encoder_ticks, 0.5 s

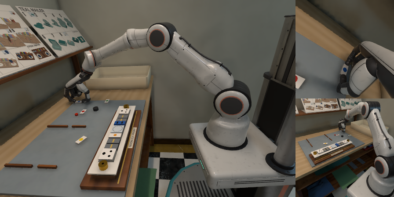R joints 28 45 65 9 42 -42, 794 -323 9, 0 0 -100, 99 -16 0, 20, tips 24 38 154, 24 97 156, 9 61 96, -14 58 86, -30 57 77. Torso joints 362. Base. Camera 371 519 429, 1 -90 -45, -100 2 -6
2370,2563,2784,2149,2523,1566,20,24,38,154,24,97,156,9,61,96,-14,58,86,-30,57,77,362,0,0,2048

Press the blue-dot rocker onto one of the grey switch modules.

2370,2550,2761,2122,2563,1574,6,24,40,154,25,94,155,9,63,92,-14,59,82,-30,59,74,362,0,0,2048
